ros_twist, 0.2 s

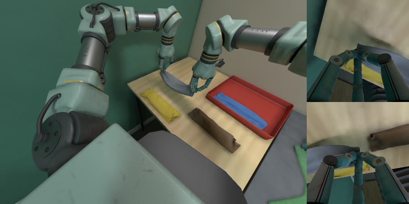R 504 130 130, 0 -1 -100, -84 -54 0, 0, tips 0 -10 146, 4 0 146, -5 5 147. L 551 366 130, 3 10 -99, 73 -68 -5, 2, tips 0 10 147, 5 -4 148, -8 -5 147. Base. Camera 84 54 481, 49 40 -77, 64 -77 0

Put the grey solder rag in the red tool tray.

right_twist: {linear: {x: 0.003, y: -0.003, z: -0.001}, angular: {x: 0.00, y: 0.00, z: 0.00}}
right_gripper: {position: 0.004}
right_thumb: {thumb_x: 0.000, thumb_y: 0.000, thumb_z: 0.000}
right_index: {index_x: 0.000, index_y: 0.000, index_z: 0.000}
right_middle: {middle_x: 0.000, middle_y: 0.000, middle_z: 0.000}
left_twist: {linear: {x: 0.002, y: -0.003, z: 0.000}, angular: {x: 0.00, y: 0.00, z: 0.00}}
left_gripper: {position: 0.005}
left_thumb: {thumb_x: 0.000, thumb_y: 0.000, thumb_z: 0.000}
left_index: {index_x: 0.000, index_y: 0.000, index_z: 0.000}
left_middle: {middle_x: 0.000, middle_y: 0.000, middle_z: 0.000}
cmd_vel: {linear: {x: 0.000, y: 0.000}, angular: {z: -0.40}}
